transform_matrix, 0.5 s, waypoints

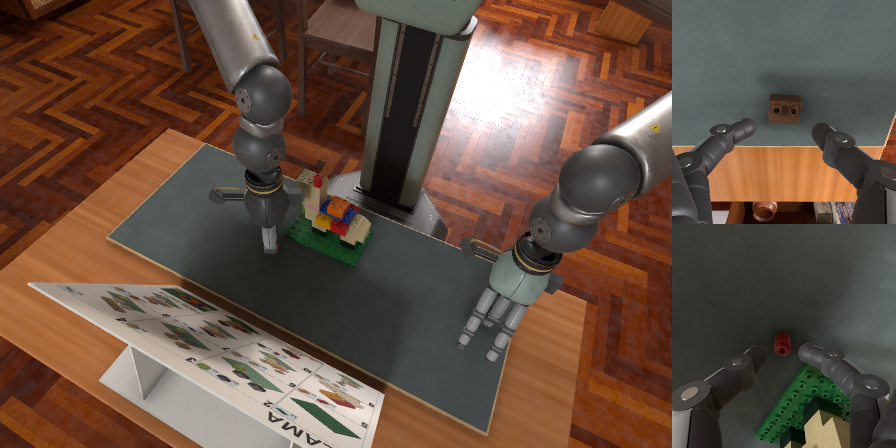R 573 -47 49, 0 1 -100, -85 -52 -1, 25, tips 0 -23 145, 23 102 129, 0 20 146, -23 102 129. L 517 367 64, 1 -1 -100, -100 8 -1, 46, tips 0 32 145, 23 -101 130, 0 -31 147, -23 -102 129. Base. Camera 922 233 688, -55 -23 -80, -45 89 5
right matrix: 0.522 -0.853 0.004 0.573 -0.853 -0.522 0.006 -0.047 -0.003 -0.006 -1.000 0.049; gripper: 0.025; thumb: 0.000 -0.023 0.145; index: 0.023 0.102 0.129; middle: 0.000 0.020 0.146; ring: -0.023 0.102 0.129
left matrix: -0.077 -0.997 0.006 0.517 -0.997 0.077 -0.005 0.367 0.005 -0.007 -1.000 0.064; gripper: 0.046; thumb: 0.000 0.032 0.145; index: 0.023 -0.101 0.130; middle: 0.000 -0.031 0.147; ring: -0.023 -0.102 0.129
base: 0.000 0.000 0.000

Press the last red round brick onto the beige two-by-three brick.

right matrix: 0.522 -0.853 0.004 0.572 -0.853 -0.522 0.006 -0.047 -0.003 -0.007 -1.000 0.036; gripper: 0.012; thumb: 0.000 -0.016 0.145; index: 0.023 0.103 0.129; middle: 0.000 0.012 0.147; ring: -0.023 0.103 0.129
left thumb: 0.000 0.033 0.145; index: 0.023 -0.103 0.129; ring: -0.023 -0.102 0.130
